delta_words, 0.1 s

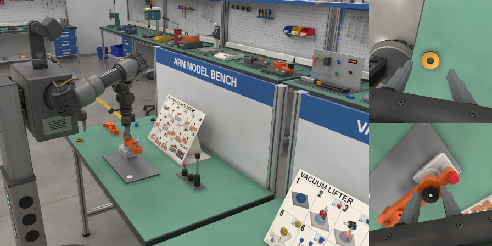R -309 769 1823, 0 100 0, -6 0 100, 37. L -648 841 2060, 0 100 0, 83 0 56, 66. Base. Camera 907, 0 36 93, 100 0 0

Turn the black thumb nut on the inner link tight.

R right 0 tipaway 0 close 37 L right 0 tipaway 0
